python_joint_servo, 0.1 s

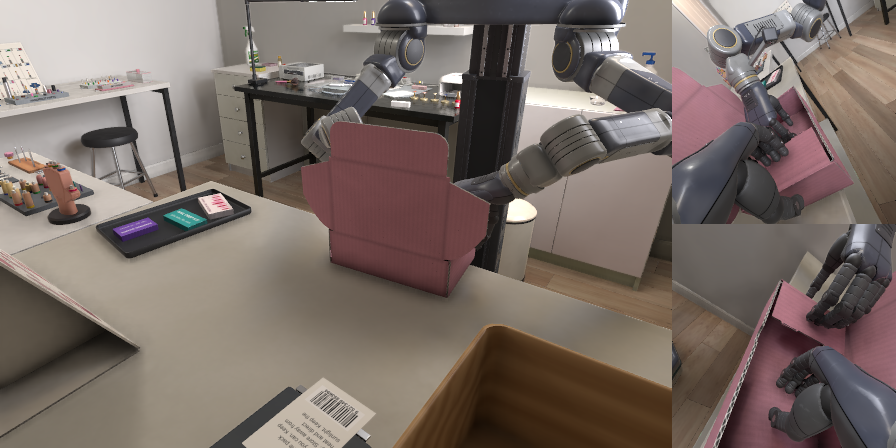R joints 25 52 -57 78 64 -84 -38, 513 -62 800, -6 -11 -99, 27 96 -12, 26, tips 15 27 124, 21 68 126, 4 68 126, -13 68 122, -27 69 109. L joints 39 73 -82 73 113 -69 -64, 519 81 858, 0 -17 -98, 0 98 -17, 53, tips 15 -13 125, 21 -81 125, 4 -81 125, -12 -81 122, -27 -83 109. Torso joints 492. Base. Camera 1247 236 1242, -78 -43 -45, -47 88 -2
right.servo_j([0.434, 0.910, -0.999, 1.358, 1.111, -1.467, -0.655])
right.gripper.move(0.026)
right.move_thumb(0.015, 0.027, 0.124)
right.move_index(0.021, 0.068, 0.126)
right.move_middle(0.004, 0.068, 0.126)
right.move_ring(-0.013, 0.068, 0.122)
right.move_little(-0.027, 0.069, 0.109)
left.servo_j([0.681, 1.276, -1.428, 1.276, 1.969, -1.199, -1.125])
left.gripper.move(0.053)
left.move_thumb(0.015, -0.013, 0.125)
left.move_index(0.021, -0.081, 0.125)
left.move_middle(0.004, -0.081, 0.125)
left.move_ring(-0.012, -0.081, 0.122)
left.move_little(-0.027, -0.083, 0.109)
torso.move(0.492)
base.move(0.000, 0.000, 0.000)

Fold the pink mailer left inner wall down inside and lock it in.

right.servo_j([0.429, 0.906, -1.010, 1.346, 1.104, -1.468, -0.659])
right.gripper.move(0.032)
right.move_index(0.022, 0.074, 0.127)
right.move_middle(0.004, 0.071, 0.127)
left.servo_j([0.599, 1.300, -1.441, 1.193, 1.939, -1.210, -1.132])
left.gripper.move(0.044)
left.move_thumb(0.015, -0.018, 0.125)
left.move_index(0.021, -0.077, 0.125)
left.move_middle(0.004, -0.076, 0.125)
left.move_ring(-0.012, -0.077, 0.122)
left.move_little(-0.027, -0.078, 0.109)
